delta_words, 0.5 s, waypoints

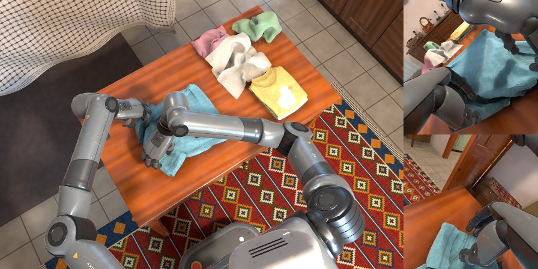R -136 1030 316, 1 100 1, -68 1 -74, 34, tips 17 22 124, 26 72 125, 6 72 125, -15 72 121. L -225 1030 440, 0 100 0, -90 0 -44, 23, tips 17 -28 123, 25 -67 125, 6 -68 124, -15 -69 120. Base. Camera 1834, -1 93 36, 100 1 0

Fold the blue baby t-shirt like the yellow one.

R left 4 down 14 away 2 tipleft 1 open 1t500500500i500500500m500500500r500500500 L down 13 tipaway 0 open 2t500502500i500499500m500502500r500502500
